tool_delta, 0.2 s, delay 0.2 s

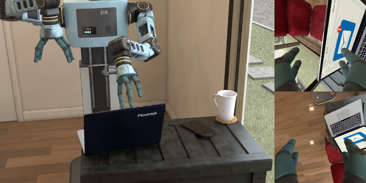R -331 376 1389, 0 100 0, 99 0 -11, 112, tips 19 -66 131, 19 66 131, -19 66 131, -19 -66 131. L -35 510 1276, 19 77 -61, -31 64 71, 100, tips 18 58 131, 19 -58 131, -19 -58 131, -19 58 131. Camera 752, -1 35 94, 100 2 0

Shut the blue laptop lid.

R500500500 L527494511495500510501t500500500i500500500m500500500r500500500
